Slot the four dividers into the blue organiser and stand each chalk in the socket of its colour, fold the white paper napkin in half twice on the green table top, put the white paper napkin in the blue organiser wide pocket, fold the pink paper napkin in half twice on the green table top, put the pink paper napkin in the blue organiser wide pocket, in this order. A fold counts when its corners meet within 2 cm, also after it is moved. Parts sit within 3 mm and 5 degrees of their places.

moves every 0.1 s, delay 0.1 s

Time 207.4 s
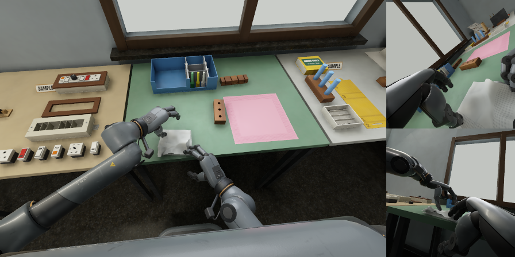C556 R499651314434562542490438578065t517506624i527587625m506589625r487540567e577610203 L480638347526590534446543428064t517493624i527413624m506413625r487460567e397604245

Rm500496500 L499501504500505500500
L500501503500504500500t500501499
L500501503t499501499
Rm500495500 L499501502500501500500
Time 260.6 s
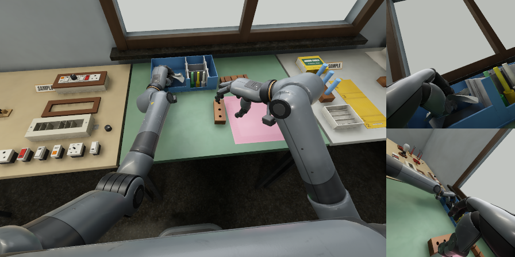C556 R532610348479596520430471566064t517506623i527586624m506587624r487540567e589616253 L476633415529563572508574433000t517465623i524449624m506449624r487459562e459609277

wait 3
L500499501
L500498502t500499500i500499500m500498500r500500501
L499497502t500504500i501491501m500490501r500501503
L499497502t500508500i502483501m500486500r500501505
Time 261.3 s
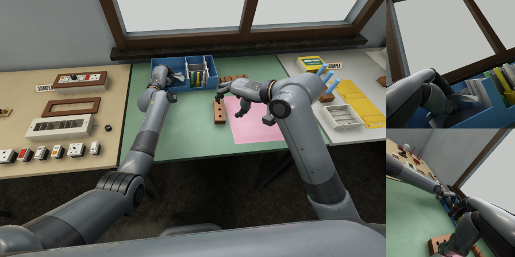C556 R532610348479596520430471566064t517506623i527586624m506587624r487540567e589616253 L476632415529563572508574433001t517465623i524448625m506447624r487459562e459608277

L500497502t500508500m500487500
L500498502i501492499
L500498502i500498499
L499497502
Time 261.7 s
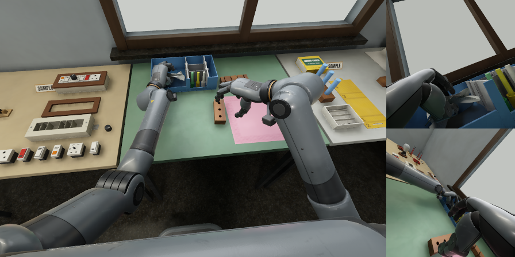C556 R532610348479596520430471566064t517506623i527586624m506587624r487540567e589616253 L476631416529563572508574433023t517473623i525433625m506433624r487460567e459608278

hold
hold
L500500500
hold
